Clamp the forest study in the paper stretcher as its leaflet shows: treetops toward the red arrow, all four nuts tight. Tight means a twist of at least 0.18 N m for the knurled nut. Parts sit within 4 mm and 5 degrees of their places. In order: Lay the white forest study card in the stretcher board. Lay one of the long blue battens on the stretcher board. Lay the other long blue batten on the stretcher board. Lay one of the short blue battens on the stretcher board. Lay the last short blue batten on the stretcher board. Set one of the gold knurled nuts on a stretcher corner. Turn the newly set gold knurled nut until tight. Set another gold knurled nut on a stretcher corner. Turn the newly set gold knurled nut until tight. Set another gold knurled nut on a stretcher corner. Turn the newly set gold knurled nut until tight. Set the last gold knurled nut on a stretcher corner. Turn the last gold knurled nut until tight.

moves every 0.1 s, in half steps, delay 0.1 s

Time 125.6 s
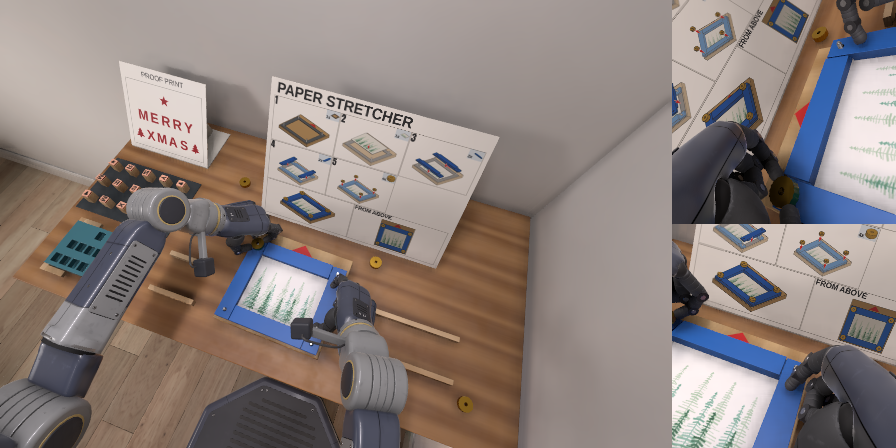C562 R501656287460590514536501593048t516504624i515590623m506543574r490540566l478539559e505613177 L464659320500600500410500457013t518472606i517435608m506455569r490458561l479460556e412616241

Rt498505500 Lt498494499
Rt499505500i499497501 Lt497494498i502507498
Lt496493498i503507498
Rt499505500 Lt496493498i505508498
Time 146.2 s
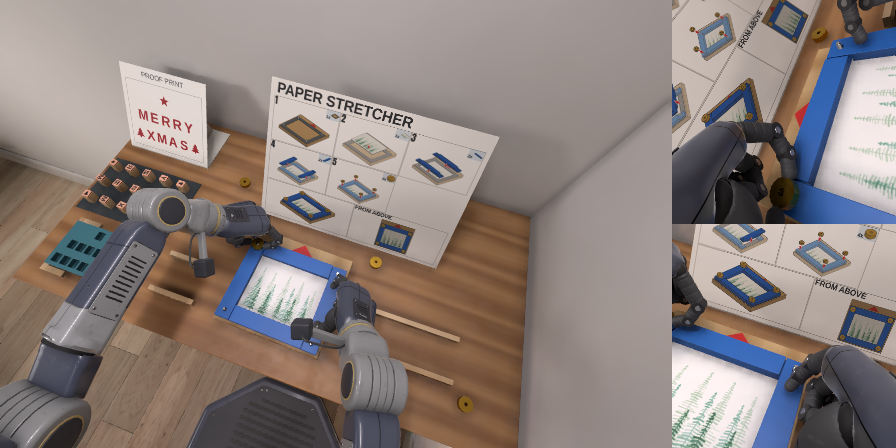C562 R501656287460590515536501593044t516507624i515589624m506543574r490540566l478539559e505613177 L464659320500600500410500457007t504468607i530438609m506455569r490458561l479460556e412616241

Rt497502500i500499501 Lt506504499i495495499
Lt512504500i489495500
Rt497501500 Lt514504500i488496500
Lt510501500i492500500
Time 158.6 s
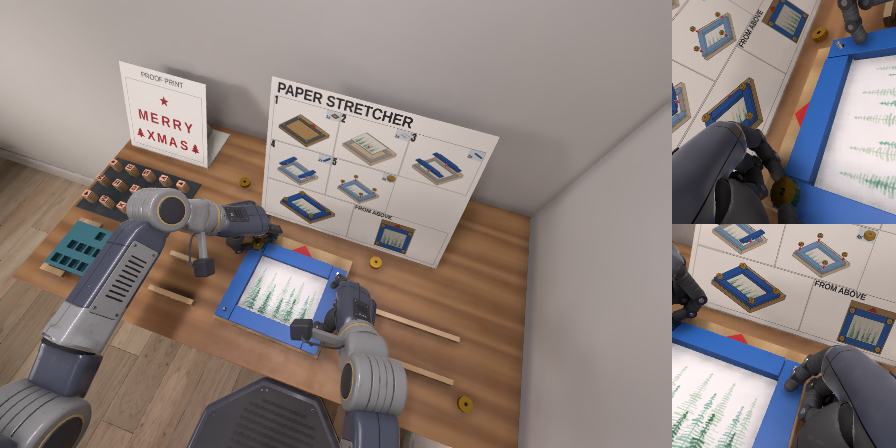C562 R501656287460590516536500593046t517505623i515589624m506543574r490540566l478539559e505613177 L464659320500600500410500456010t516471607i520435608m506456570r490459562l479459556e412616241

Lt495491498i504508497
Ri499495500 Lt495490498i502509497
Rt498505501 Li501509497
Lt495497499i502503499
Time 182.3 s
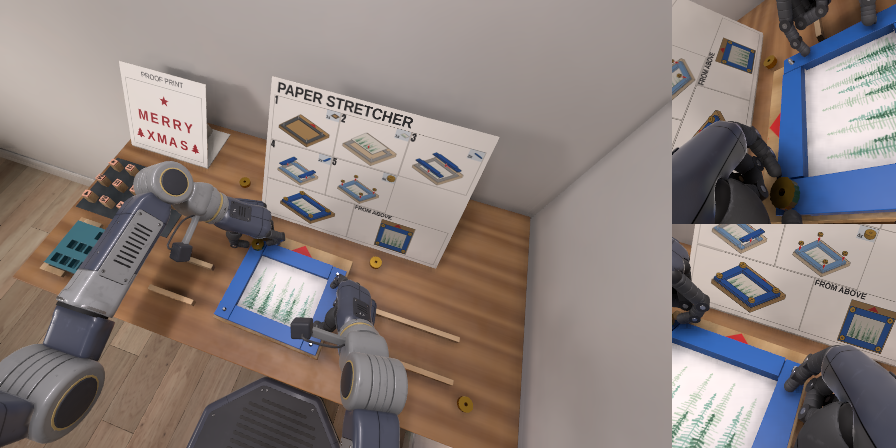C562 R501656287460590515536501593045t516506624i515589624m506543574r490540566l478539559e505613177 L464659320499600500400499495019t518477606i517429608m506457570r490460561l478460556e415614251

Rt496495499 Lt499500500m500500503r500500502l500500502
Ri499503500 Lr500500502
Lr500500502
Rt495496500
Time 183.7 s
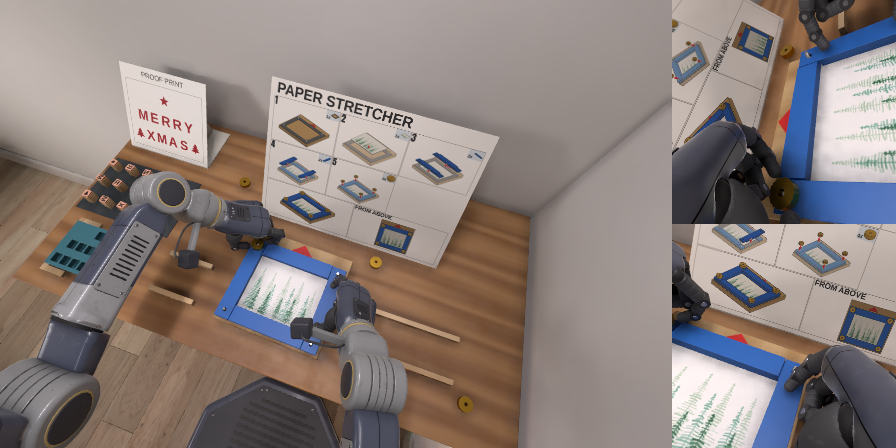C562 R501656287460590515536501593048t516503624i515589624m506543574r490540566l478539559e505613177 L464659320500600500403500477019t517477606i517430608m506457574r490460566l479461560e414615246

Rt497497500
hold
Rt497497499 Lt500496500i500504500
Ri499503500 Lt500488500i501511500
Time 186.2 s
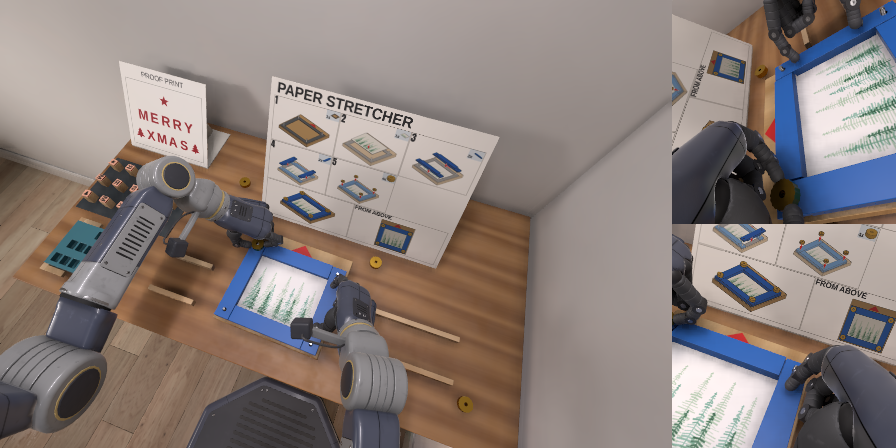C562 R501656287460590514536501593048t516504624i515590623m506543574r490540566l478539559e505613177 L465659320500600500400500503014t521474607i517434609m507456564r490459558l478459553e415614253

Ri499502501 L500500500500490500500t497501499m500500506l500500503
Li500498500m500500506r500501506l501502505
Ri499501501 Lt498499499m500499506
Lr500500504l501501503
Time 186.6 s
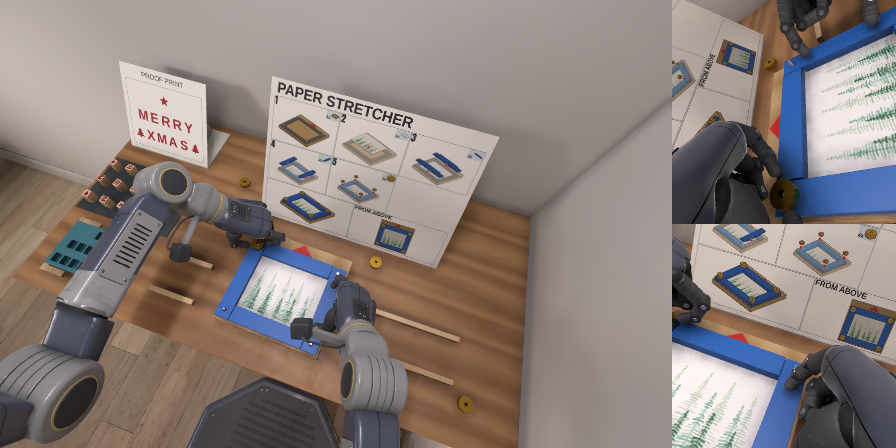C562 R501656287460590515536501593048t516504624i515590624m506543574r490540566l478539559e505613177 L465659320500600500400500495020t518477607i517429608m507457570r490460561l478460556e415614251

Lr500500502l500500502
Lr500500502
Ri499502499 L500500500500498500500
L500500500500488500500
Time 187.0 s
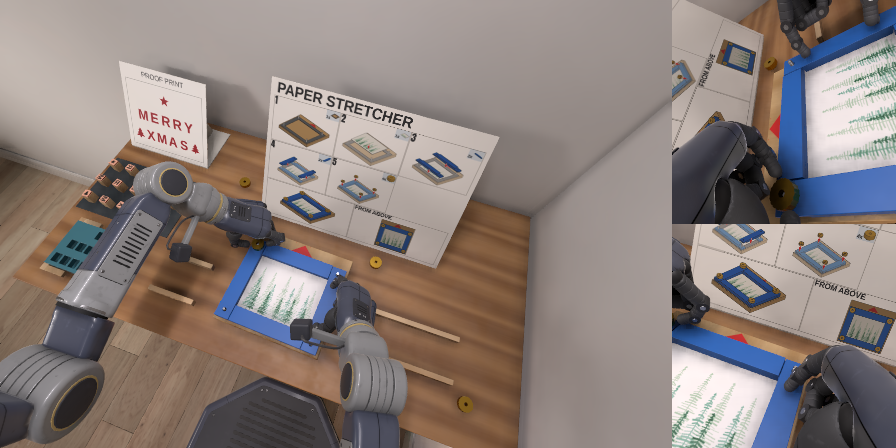C562 R501656287460590515536500593048t516504624i515589625m506543574r490540566l478539559e505613177 L465659320500600500400500495019t517477606i517429608m507456574r490460566l478461559e415614251

L500500500500478500500
L500498500500474500500
Rt497501499i499501500 L500498500500472500500
L500498500502472500500
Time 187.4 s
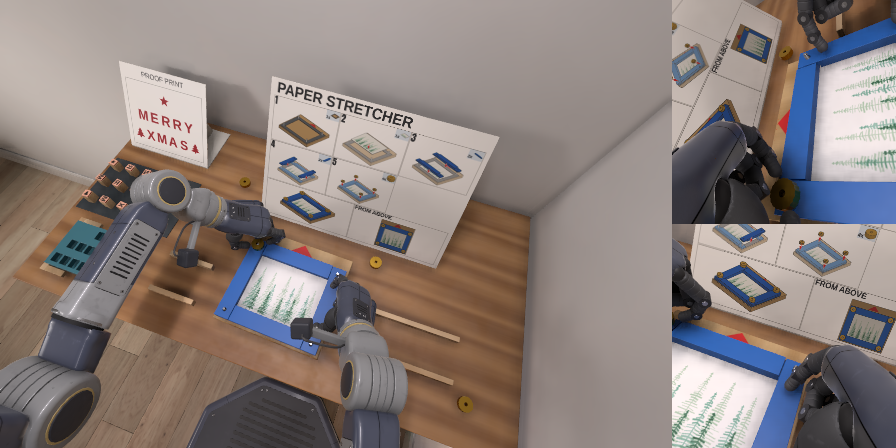C562 R501656287460590515536501593048t516504624i515590624m506543574r490540566l478539559e505613177 L465659320500600500402500479019t517477606i517429608m507456574r490460566l478461560e414615247

L498500500502474500500
L498500500500484500500
Rt497501500
hold
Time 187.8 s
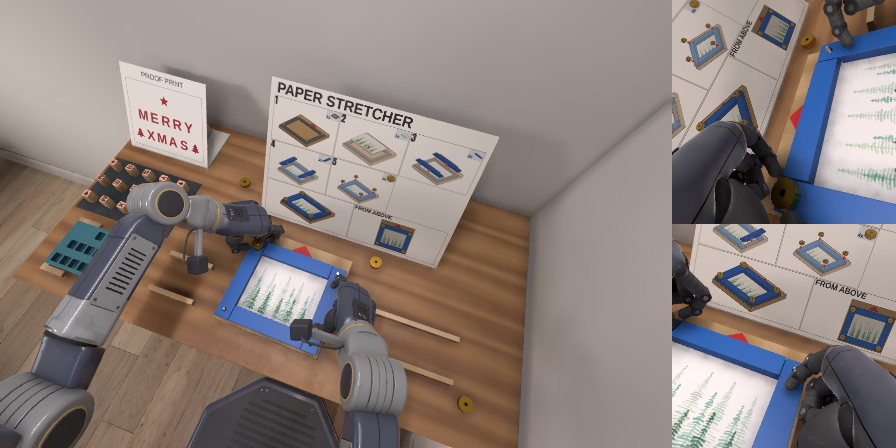C562 R501656287460590515536501593048t516504623i515590624m506543574r490540566l478539559e505613177 L464659320500600500406500465019t517477606i517429608m507456574r490460566l478461560e413616243

Ri499500500 Lt500496500i500504500
Ri499499501 Lt500488500i501512500
Lt500495499i500505498r500500499l500500499
Rt497501501 Lt500503500i500502500r500499500l501500500
Lt500497497i501507496m500500499r500500499l501500499
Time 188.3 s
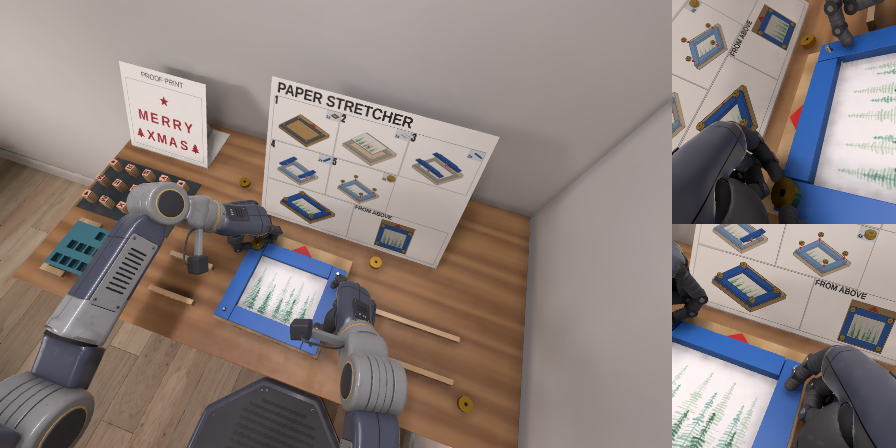C562 R501656287460590515536500593048t516504623i515590624m506543574r490540566l478539559e505613177 L464659320500600500406500465011t517472607i517435608m507456574r490460566l478461559e413616243

Lt501488495i502514493m500500497r500500497l500500498
Rt498501500 L500500500500502500500t502481492i504519489l500500497
L500500498500512500500t502483493m500500497r500500497
L500500498500524500500t502481492i504520490m500500497r500500497l501499498
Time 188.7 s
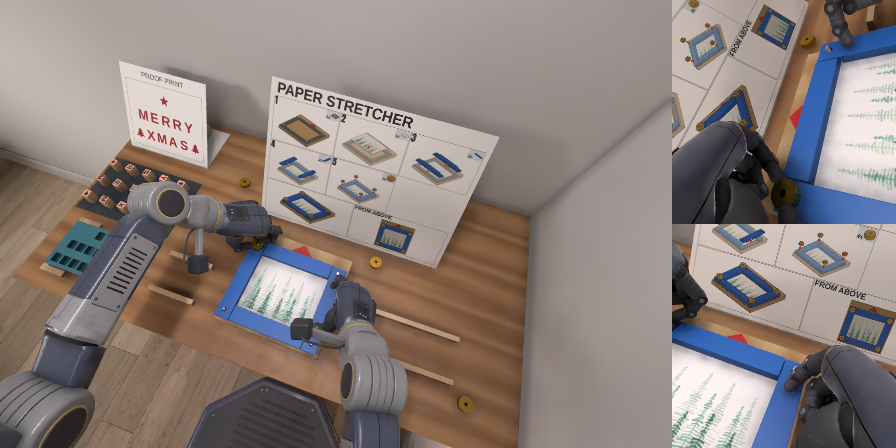C562 R501656287460590515536500593048t516503624i515589625m506543574r490540566l478539559e505613177 L464659320500600500406500465011t517472606i518436607m507456571r490460563l479461557e413616243

Ri499500499 L502500498500530500500i504520489m500500497l501499498
Rt497502500 L502500498500530500500m500500497r500500497l501499498
L500502496500530500500
Rt498502500 L500502496500530500500t498481490m500500497r500499497l500500498
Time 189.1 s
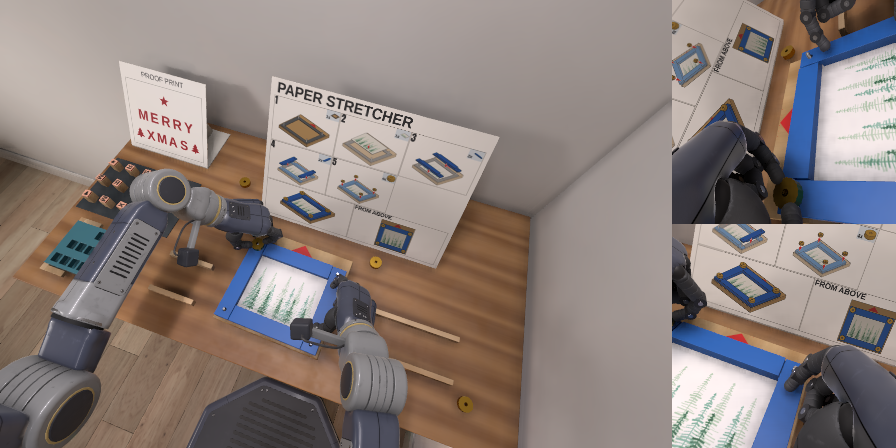C562 R501656287460590515536501593048t516503624i515589624m506543574r490540566l478539559e505613177 L464659321500600500401500484011t520472607i518437608m507456568r490460560l479460555e414615248

L500502496500532500500
L500502496500530500500t498485494i503515491
L500502496500518500500t498495498i501506497m500500501r500500501
Rt498502500i499499501 Lt499501500i500499500m500500502l500500501
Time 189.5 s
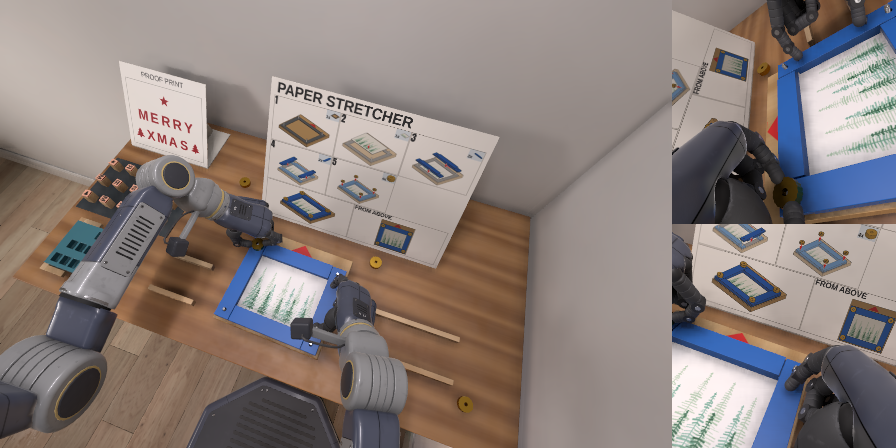C562 R501656287460590515536501593048t516503624i515590623m506543574r490540566l478539559e505613177 L465659321500600500400500506010t522472607i518437609m507456565r491459558l479460553e415613254

Rt498503500 L500502496500496500500t499503500i500498500r500501501
L500502498500486500500t499505501i500497500
L500500500500482500500t499505501i499496499
L500500500500482500500t497504499i499494499m500500503r500500503l501501502
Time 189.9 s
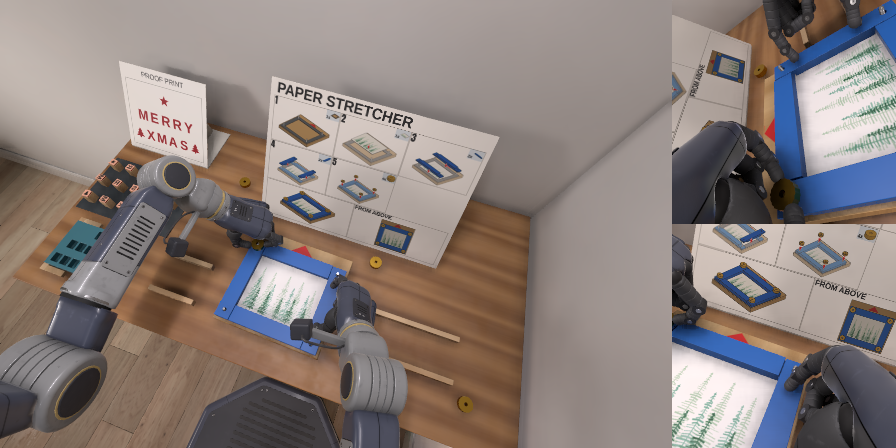C562 R501656287460590515536500593048t516504624i515590624m506543574r490540566l478539559e505613177 L465659320500600500400500503014t521474607i517434609m507456567r491460559l479460554e415613253

Rt498503500 L500498502t497501499i500496499m500500505r500500504l501502503
Rt498504500 Lt497499499i500498500m500500506r500501503
Lt498499500r499500502l500500502
Ri499498500 Lr499500502l500500502
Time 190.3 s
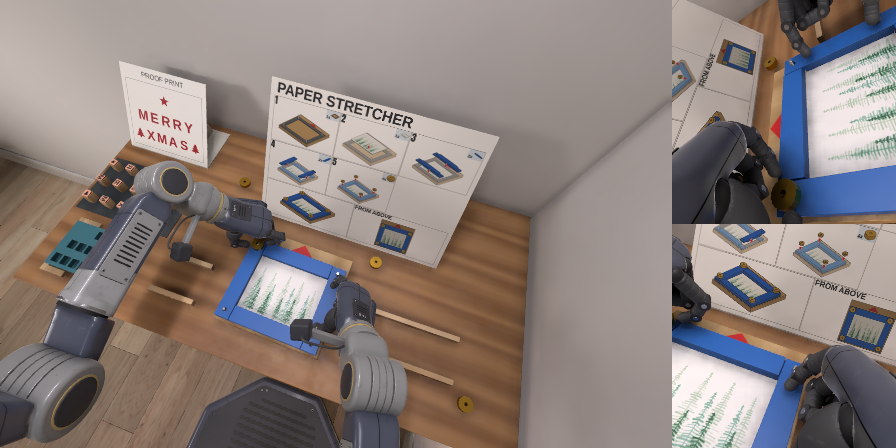C562 R501656287460590515536500593048t516504624i515590624m506543574r490540566l478539559e505613177 L465659320500600500400500495020t518477606i517429608m507456572r491461562l479462556e415614251

Rt498505500 Lm500500501
Lr500500502l500500502
hold
Rt498506500 L500488498r500499501
L500472500500498500500r500499501
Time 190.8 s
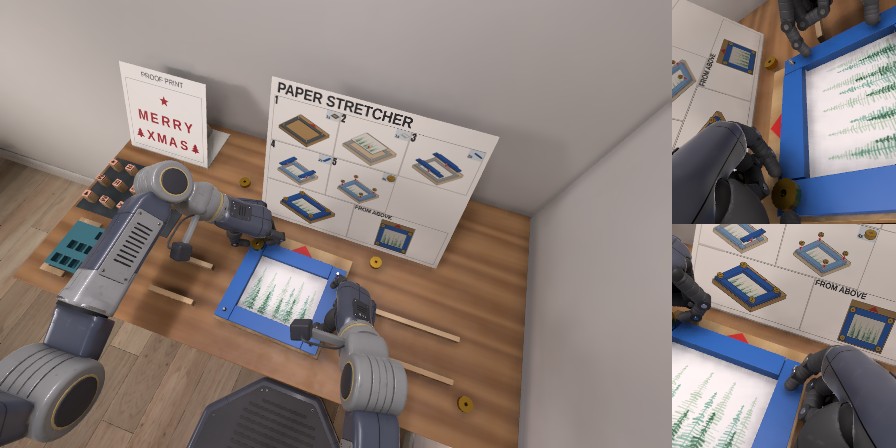C562 R501656287460590515536500593047t516504623i515590624m506543574r490540566l478539559e505613177 L465659320500600500400500496019t517477606i517429608m507456574r490461565l479461559e415614251

Ri499497500 L498454504502496498500
Rt498506500 L495442514504494496500t499503500i499497500
L490448525508486495500
Rt498507500 L485460539513478491500
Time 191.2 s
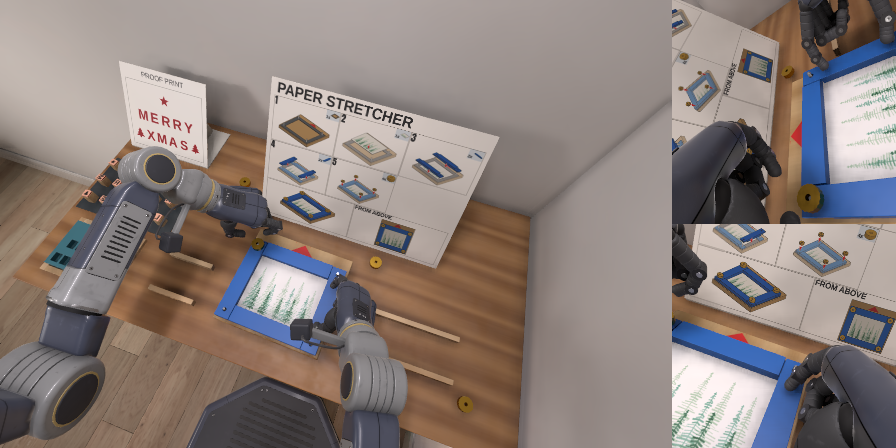C562 R501656287460590515536500593047t516505623i515590624m506543574r490540566l478539559e505613177 L464648323502600503400502492021t517478606i517428608m507456574r490460566l479461559e415614252

Rt499507501 L480472546517472487500
L480478550519470488500
L479480552519470488500
L481482555517470487500
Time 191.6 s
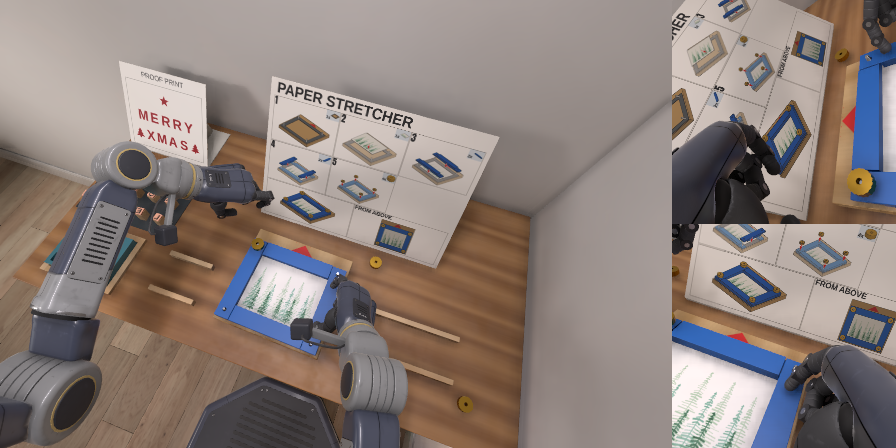C562 R501656287460590515536501593046t517506624i515590624m506543574r490540566l478539559e505613177 L460642334508598516405513472024t516480606i516426608m507456574r490460566l479461559e414614250

Ri499496501 L481488555511470491500
L481496557503470494500
L483504559492470499500
Rt499505500i499496500 L485512559484468503500
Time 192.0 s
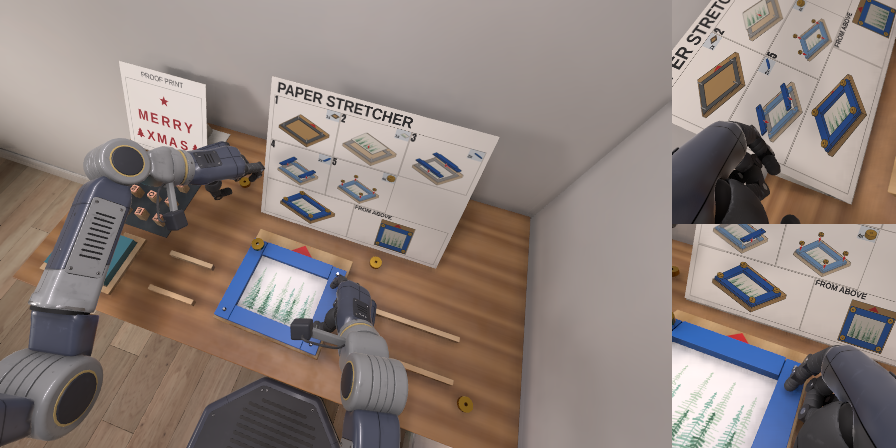C562 R501656287460590515536501593045t517507624i515590624m506543574r490540566l478539559e505613177 L456640346510597523415520452024t516480606i516426608m507456574r490460566l479461559e414614251

L483516561480468504500
Rt499504500 L483518559477470506500
Rt497504499 L483520555479472506500
L486524549482474504500
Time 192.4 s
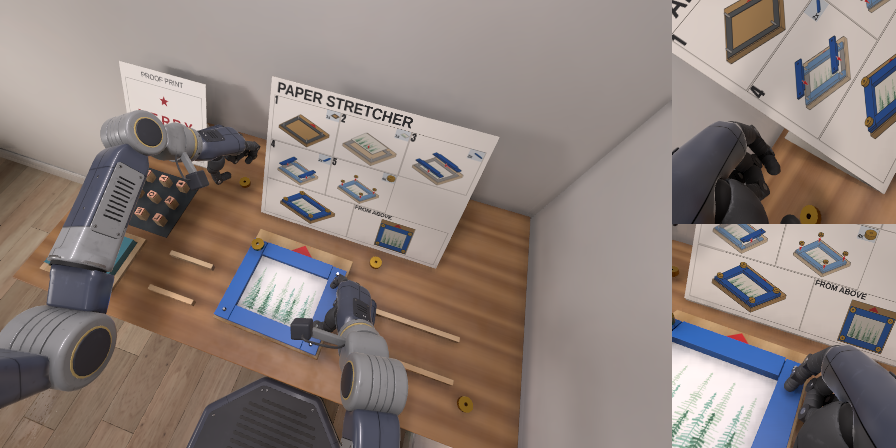C562 R501656287460590515536501593045t517507624i515589624m506543574r490540566l478539559e505613177 L452644359502600508428507431024t516480606i516426608m507456574r490460566l479461559e417610263

L489532533488482503500
Rt498503500 L494540520494490501500
L497538508
L500526502500498500500
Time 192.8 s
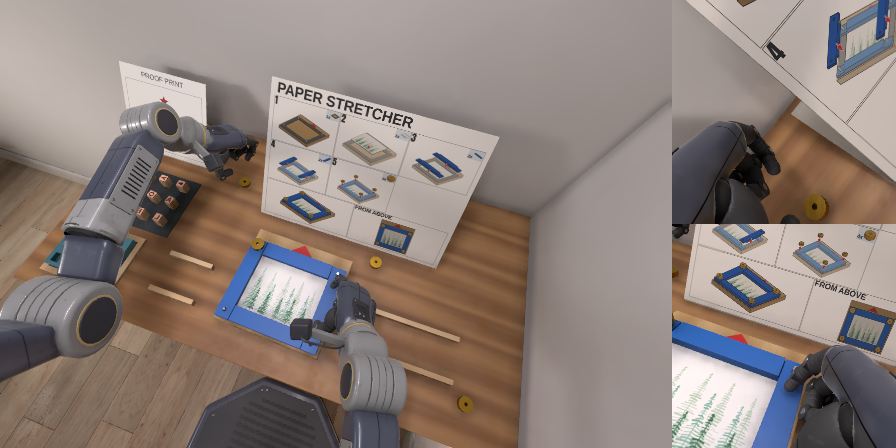C562 R501656287460590515536500593044t517507623i515589624m506543574r490540566l478539559e505613177 L450652365500600499436500423024t516480606i516426608m507456574r490460566l479461559e419605271

L500514498
hold
hold
L500498498
hold
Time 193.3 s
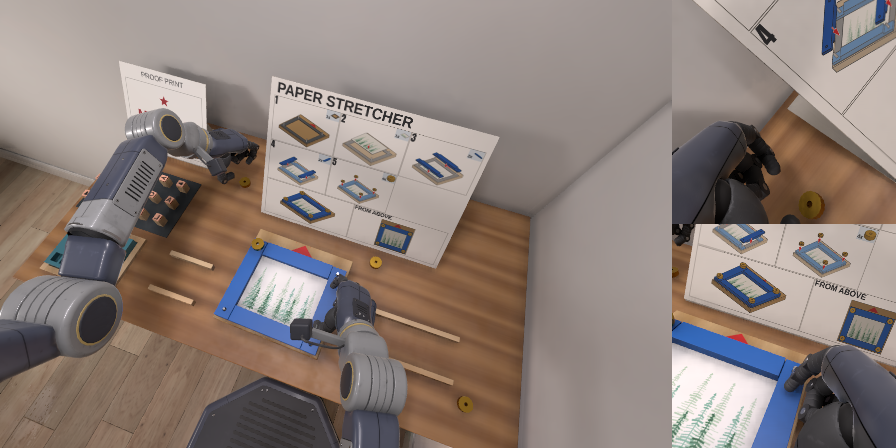C562 R501656287460590515536500593044t517507623i515589624m506543574r490540566l478539559e505613177 L450655366500600500437500423024t516480606i516426608m507456574r490460566l479461559e419605271

L500504498
L500512500
L500524498
L498530498
L498534498
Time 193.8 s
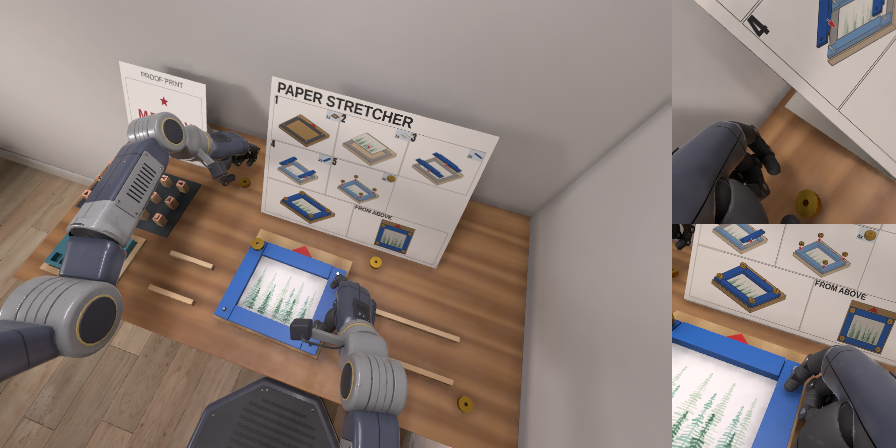C562 R501656287460590515536500593044t517507623i515589624m506543574r490540566l478539559e505613177 L450658365500600500437500423024t516480606i516426608m507456574r490460566l479461559e419605271

L500536500
L500532498
L500524498
Ri499497500 L500518498
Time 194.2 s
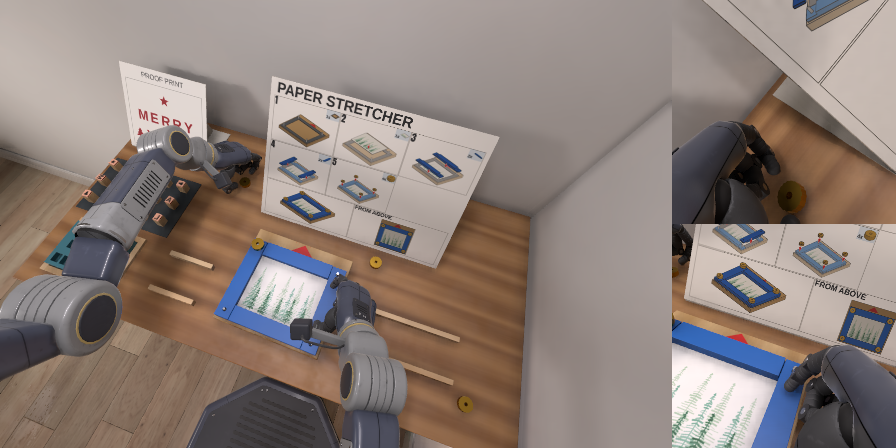C562 R501656287460590515536500593044t517507623i515589624m506543574r490540566l478539559e505613177 L450665365500600500437500423024t516480606i516426608m507456574r490460566l479461559e419605272

L500510500
hold
hold
L500500498
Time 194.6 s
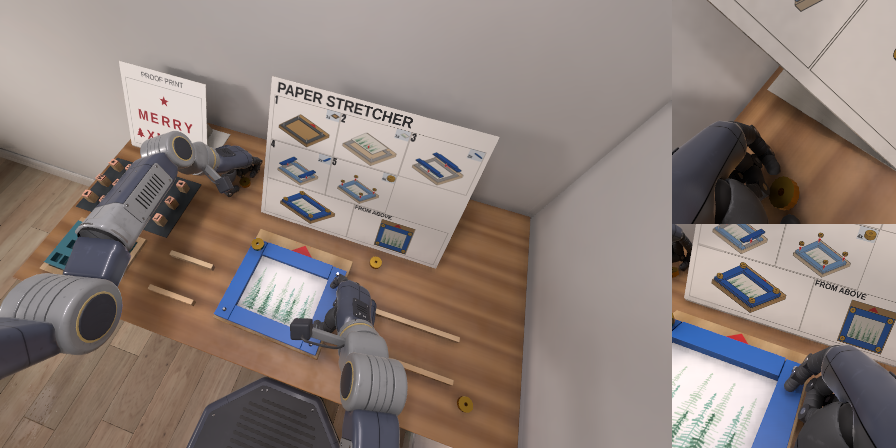C562 R501656287460590515536500593044t517507623i515589624m506543574r490540566l478539559e505613177 L450668365500600500437500423024t516480606i516426608m507456574r490460566l479461559e419605272

hold
Lt501496500i501505500
Lt501495500
Li501505500
Lt500497500i500505500
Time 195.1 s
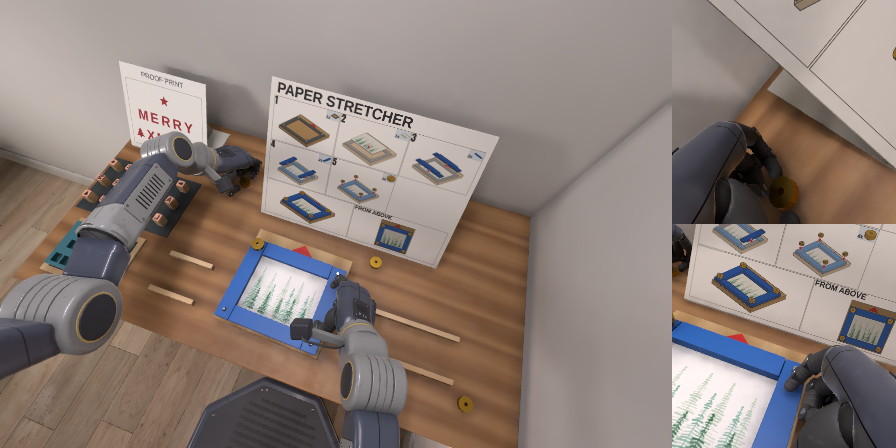C562 R501656287460590515536500593044t517507623i515589624m506543574r490540566l478539559e505613177 L450668365500600500437500423018t517476606i517430608m507456574r490460566l479461559e419605272

Li500505500
Rt497503500 Lt500498500i500505500
Lt501498500i501505500
Lt500497500i500501500
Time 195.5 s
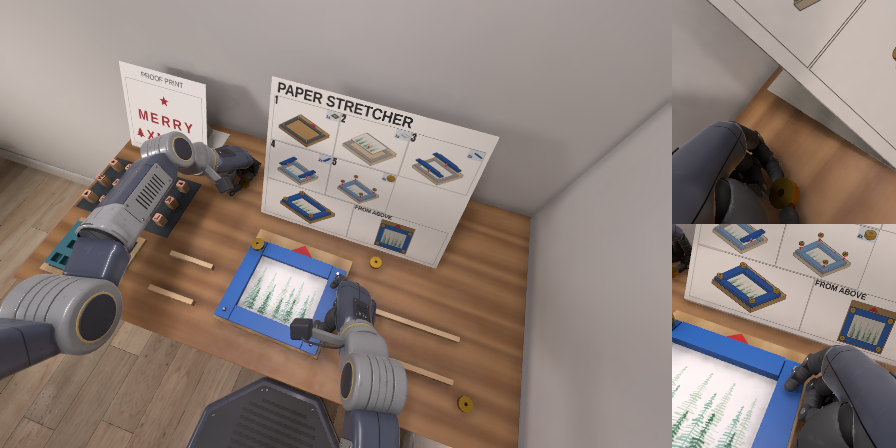C562 R501656287460590515536500593044t517507623i515589624m506543574r490540566l478539559e505613177 L450668365500600500437500423013t517474606i517436608m507456574r490460566l479461559e419605272

Ri499497501 Lt500499499i500502498
Lt500497498i501504497m500500497r500500497l500499498
Ll501500497
Rt497502500 Lt500496499i501505499m500500497r500500497l501500497
Lm500500497r500500497l501499497
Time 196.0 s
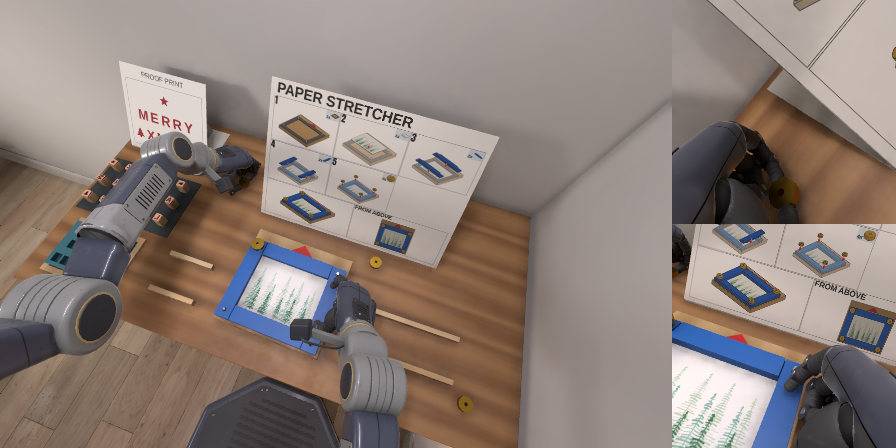C562 R501656287460590516536500593044t517508623i515589624m506543574r490540566l478539559e505613177 L450668365500600500437500423011t517472606i518436607m507456572r490460564l479461558e419605272

L502496500i501506498m500500497r500500497l501500498
Ri499498500 L500490500m500500497r500500497l500500498
L500480498m500500497r500500497l500500498
L500470498
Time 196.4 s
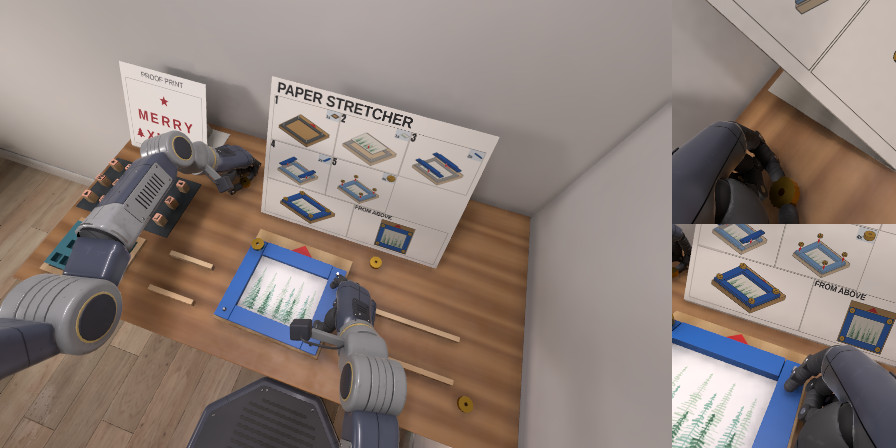C562 R501656287460590516536500593044t517508623i515589624m506543574r490540566l478539559e505613177 L450667365500600500437500423011t517472607i518436608m507456568r490460560l479461555e419605272

L500454500m500500497r500499498l500499498
L500440500
L502434498
Ri499498500 L502438498m500499498r500499498l500499499
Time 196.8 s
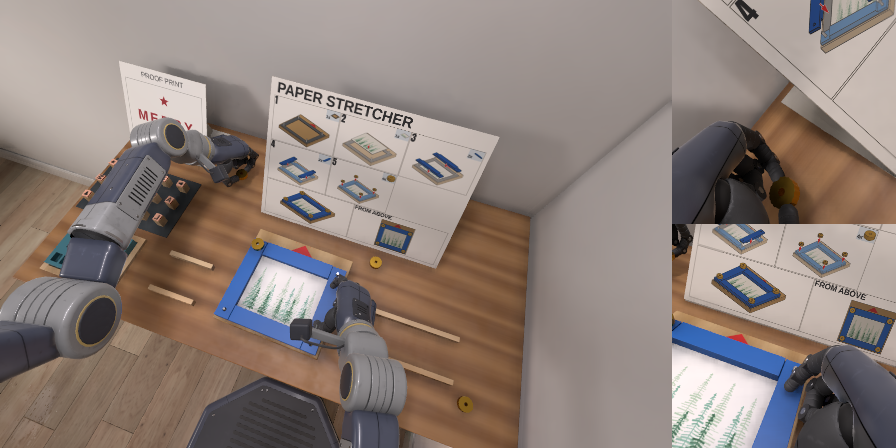C562 R501656287460590516536500593044t517508623i515589624m506543574r490540566l478539559e505613177 L450658365500600500437500423011t517472607i518436608m507456565r490459558l479460552e419605271

L500452500
L500468500
L500484500r499498499
Ri500498500
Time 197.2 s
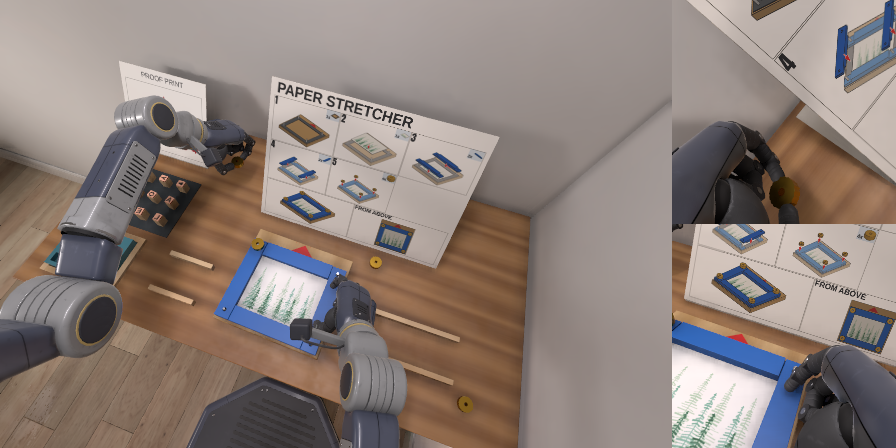C562 R501656287460590515536500593044t517508623i515589624m506543574r490540566l478539559e505613177 L450647365500600500437500422011t517472607i518436608m507455563r490458556l478459551e419605272

hold
hold
L499494484504500498500
Rt497502501 L499490466510500497500
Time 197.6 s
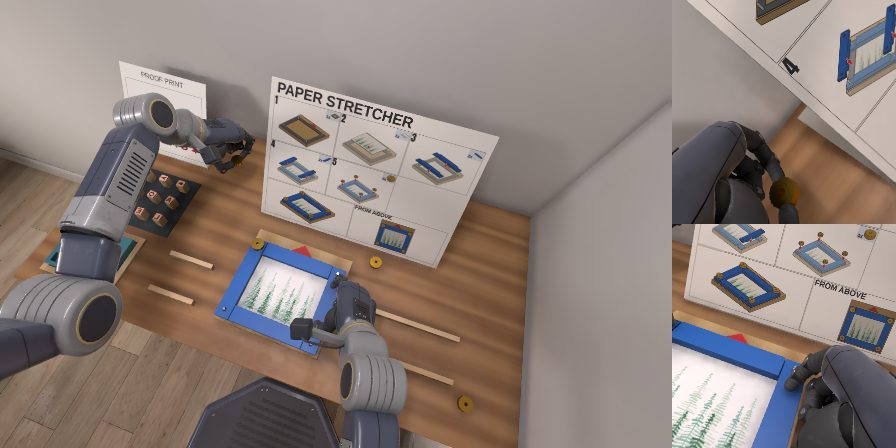C562 R501656287460590515536500593044t517508623i515589624m506543574r490540566l478539559e505613177 L450647365500600500437500423011t517472607i518436608m507455563r490457556l478459551e419605272

Ri499498500 L501486440519498492500
L501480420525498488500
Rt497501500 L500478404527498486500
L501476398529498486500
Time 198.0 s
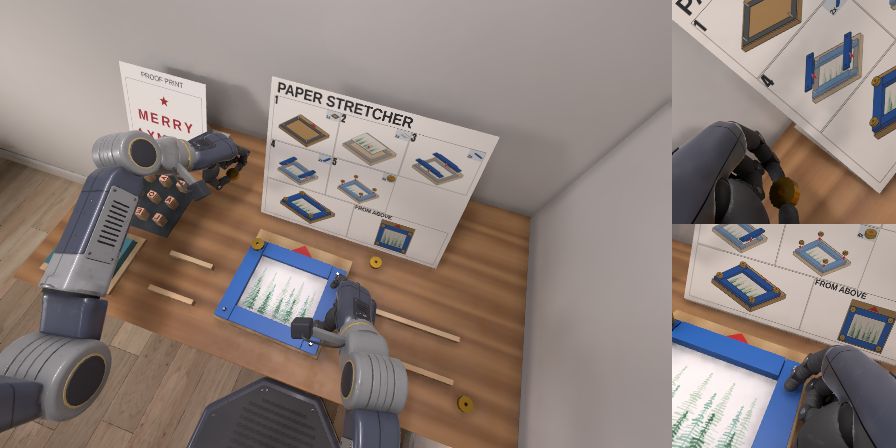C562 R501656287460590515536501593044t517508624i515589624m506543574r490540566l478539559e505613177 L450643352507599516438516423011t517472607i518436608m507455563r490457556l478459551e416613255

L499476396529496486500
Rt497500500 L501478396527498486500
Rt497499500 L501486398517498491500
L503496400502496498500
